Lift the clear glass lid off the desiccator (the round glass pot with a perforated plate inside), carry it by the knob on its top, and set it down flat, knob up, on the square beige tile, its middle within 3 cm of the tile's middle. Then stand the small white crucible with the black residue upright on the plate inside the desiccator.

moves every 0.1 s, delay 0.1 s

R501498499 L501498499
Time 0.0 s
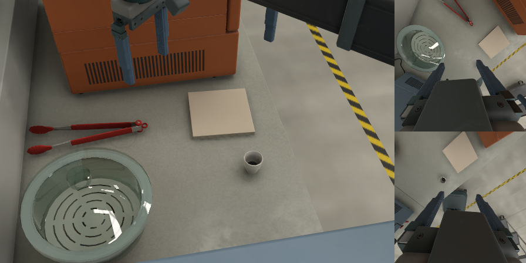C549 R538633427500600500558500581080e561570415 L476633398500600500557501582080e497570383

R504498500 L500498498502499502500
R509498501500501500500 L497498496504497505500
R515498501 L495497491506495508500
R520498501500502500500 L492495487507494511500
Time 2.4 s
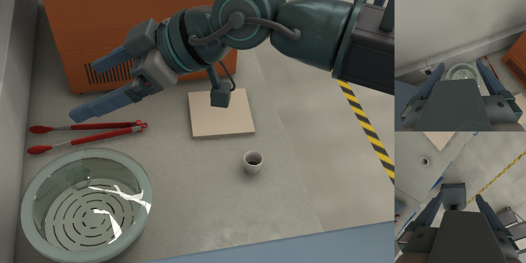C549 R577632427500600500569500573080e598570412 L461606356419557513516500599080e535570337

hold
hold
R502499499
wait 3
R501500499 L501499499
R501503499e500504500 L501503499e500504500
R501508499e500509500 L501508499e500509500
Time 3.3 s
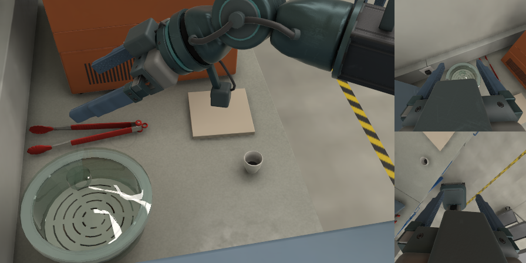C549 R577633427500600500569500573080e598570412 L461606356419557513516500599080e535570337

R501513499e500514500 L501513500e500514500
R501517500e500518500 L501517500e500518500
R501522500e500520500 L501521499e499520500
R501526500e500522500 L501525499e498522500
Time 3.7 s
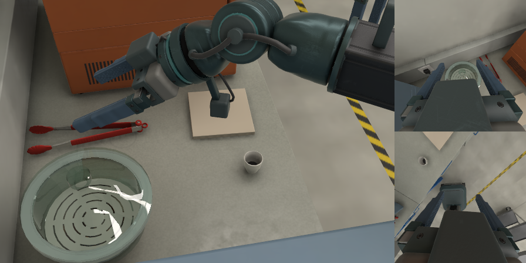C549 R577638427500600500569500573080e598576412 L461611356419557513516500599080e535576337

R501527499e500522500 L501526499e498522500
R502527499e500521500 L501525500e498521500
R502526499e500521500 L502523500e500521500
R501527500e500521500 L502523500e500521500
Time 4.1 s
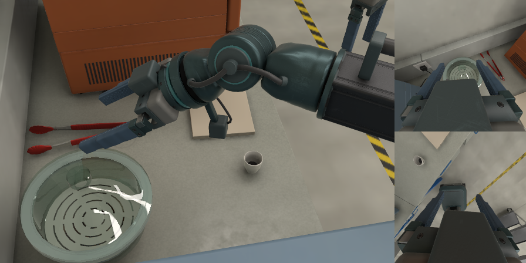C549 R577648427500600500569500573080e598586412 L461622356420558513516500599080e534586337

R501527500e499522500 L501523499e499522500
R501527499e500522500 L501523499e499522500
R501527499e500521500 L501523499e500521500
R501526500e499521500 L501522500e500521500
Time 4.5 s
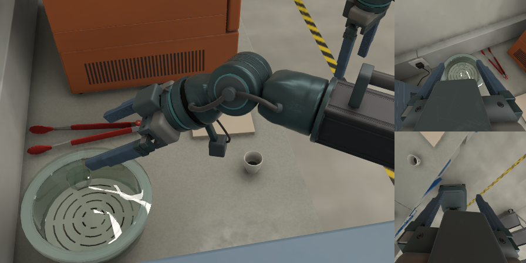C549 R577658427500600500569500573080e598596412 L461632356420558513516500599080e534596337

R501528500e499522500 L501524500e499522500
R501527499e500521500 L501523499e500521500
R501527499e500521500 L501523499e500521500
R501527499e500522500 L502524499e500522500
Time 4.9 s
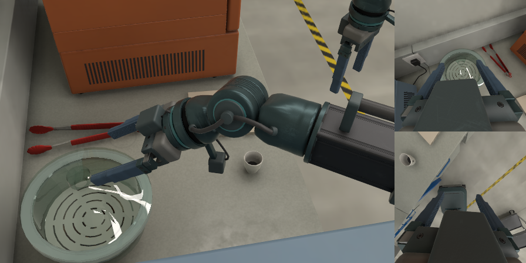C549 R577668427500600500569500573080e598606412 L461642356420558513516500599080e534606337

R501527500e499522500 L502523500e500522500
R501527500e499522500 L501523500e500522500
R501527500e500521500 L501523500e499521500
R501526499e500521500 L501523499e499521500
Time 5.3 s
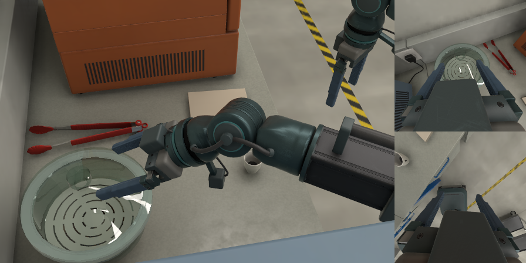C549 R577678427500600500569500573080e598616412 L461652356420558513516500599080e534616337

R501524499e500522500 L501520499e501522499
R501519500e499521500 L501516499e502521499
R501513500e499514500 L501510500e502514500
Re499506500 L501504500e500506500
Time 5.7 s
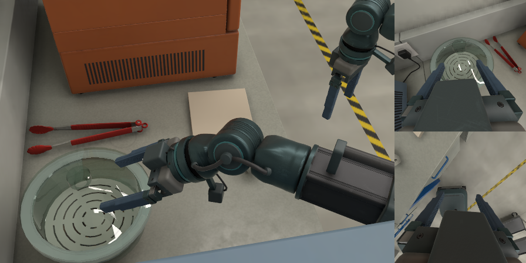C549 R577688427500600500569500573080e598625412 L461661356419557513516500599080e535625337

R501499499 Le500501500
hold
hold
L499498500
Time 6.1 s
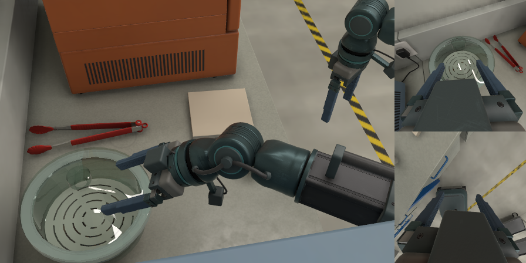C549 R577690427500600500569500573080e598627412 L461663356419557513516500599080e535627337

L491498501
L482497503500501501486
L474497504
L472496505500500501500
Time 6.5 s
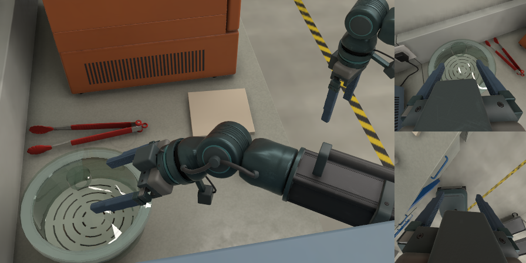C549 R577690427500600500569500573080e598627412 L456662357419556513516500599080e531627338

L476496504500500501500
L483497502500500501484
L489497501
L494497500
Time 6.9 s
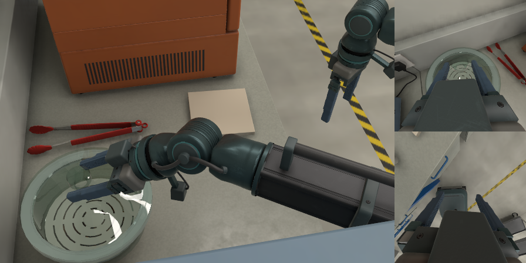C549 R577690427500600500569500573080e598627412 L446662359418556513516500599056e521627340

L498498500
L500498500
L501498500500500500460
L501498500500500500460
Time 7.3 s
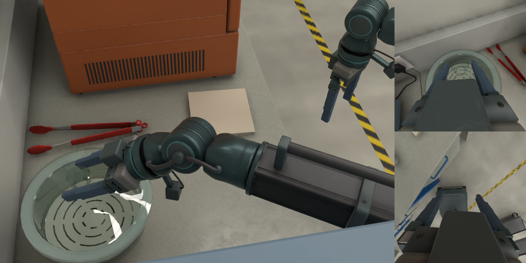C549 R577690427500600500569500573080e598627412 L444662359418555513516500599048e519627340

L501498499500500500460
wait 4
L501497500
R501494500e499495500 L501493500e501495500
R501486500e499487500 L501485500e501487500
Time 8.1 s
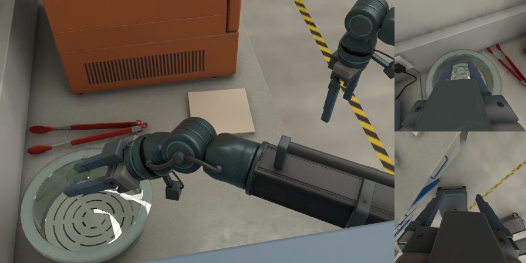C549 R577689427500600500569500573080e598627412 L444662359418555513516500599039e519627340

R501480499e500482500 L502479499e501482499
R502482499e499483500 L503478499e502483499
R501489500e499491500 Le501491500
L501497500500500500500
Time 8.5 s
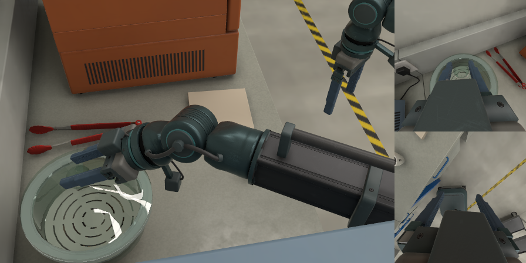C549 R577682426500600500569500573080e598620412 L444654359418555513516500599040e519620340

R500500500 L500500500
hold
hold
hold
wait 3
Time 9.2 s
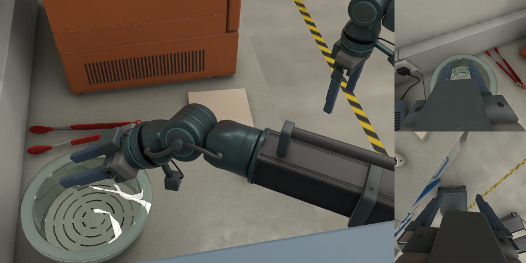C549 R577682427500600500569500573080e598620412 L444655359418555513516500599039e519620340

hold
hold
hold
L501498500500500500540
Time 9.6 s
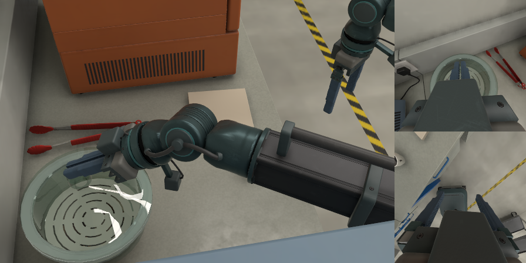C549 R577682427500600500569500573080e598620412 L444655359418555513516500599000e519620340

L501498500500500500540
L501498499500500500540
L501498499500500500540
L501498499500500500540
L501498500500500500540
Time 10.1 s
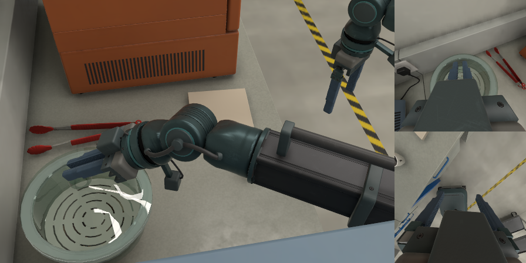C549 R577682427500600500569500573080e598620412 L444655359418555513516500599018e519620340

L501498500500500500534
hold
hold
hold
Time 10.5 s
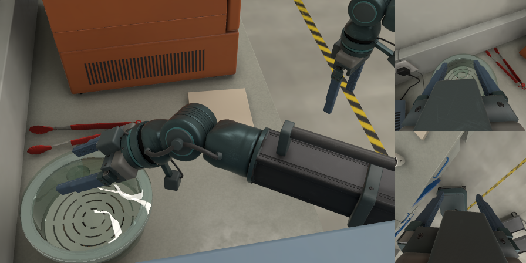C549 R577682427500600500569500573080e598620412 L444655359418555513516500599066e519620340

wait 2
L500498500501500500500
hold
L500499500
hold
L500498499
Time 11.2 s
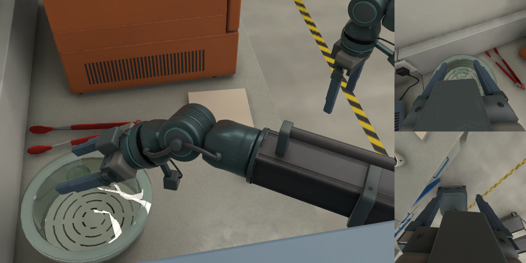C549 R577682427500600500569500573080e598620412 L444655359418555514516500599066e518620340

L501498499
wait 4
L502498499
hold
hold
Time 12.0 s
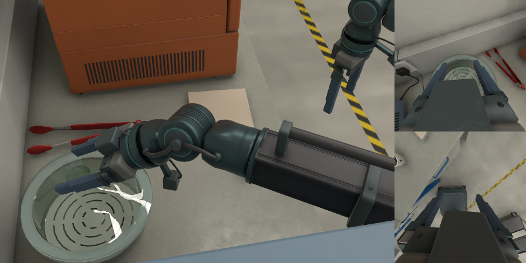C549 R577682427500600500569500573080e598620412 L444655359418555514516500599066e518620340

hold
R501501499 L501500500
R501508499e500509500 L501507500e501509500
R501515500e500516500 L501514499e501516500
R501517500e500518500 L501516499e501518500
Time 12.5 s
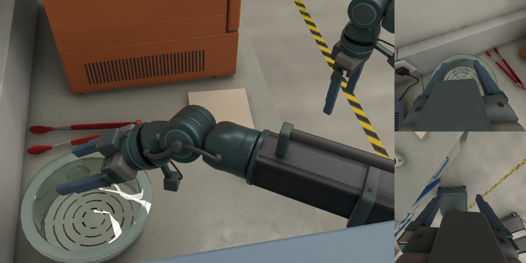C549 R577684426500600500569500573080e598621412 L444656359418555514516500599066e518621340

R501512500e500514500 L501511500e501514500
L502504500
hold
hold
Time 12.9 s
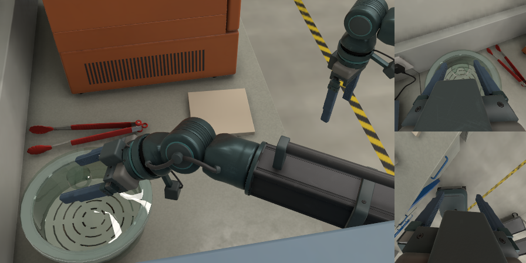C549 R577690427500600500569500573080e598627412 L444662359418555514516500599066e518627340

R501499499
hold
L501498499500500501460
L501498499500500500460
L501498499500500500460
hold
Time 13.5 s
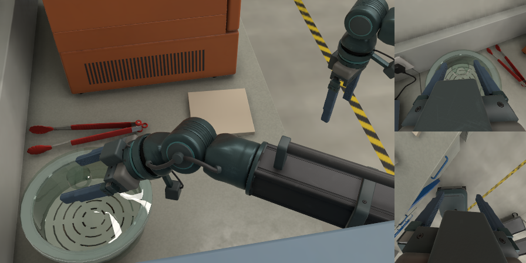C549 R577690427500600500569500573080e598627412 L444661359418555514516500599066e519627340

L501498500500500500460
L501498500500500500460
L501498499500500500490
L501498499500500500490
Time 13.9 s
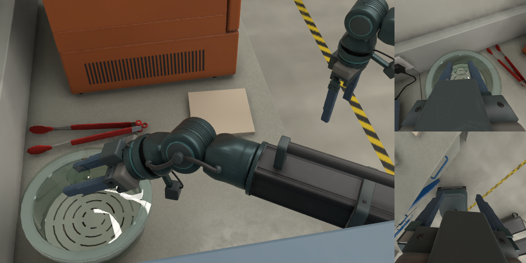C549 R577690427500600500569500573080e598627412 L444661359418555514516500599039e519627340

L501498500500500500490
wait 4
R501498500 L501497499
R501492500e500494500 L501492499e500494500
R501485500e500486500 L501484500e500486500
R502480499e500482500 L502479500e500482500
R502483499e500485500 L503480499e502485500
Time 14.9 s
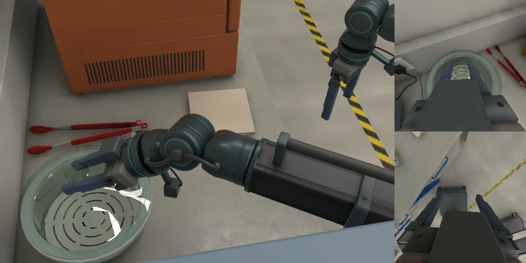C549 R577687427500600500569500573080e598624412 L444659359418555514516500599039e518624340

R501490500e499492500 L502488499e501492500
R501497500
hold
hold
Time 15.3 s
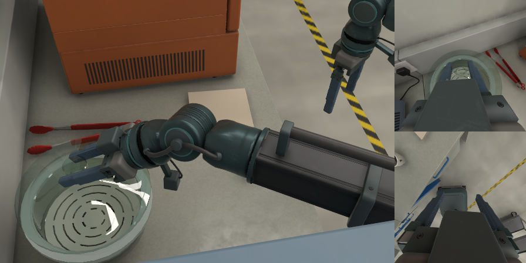C549 R577682427500600500569500573080e598620412 L444654359418555514516500599039e519620340

hold
L510497509500502501500
L518497520500505501500
L527497531500508500500
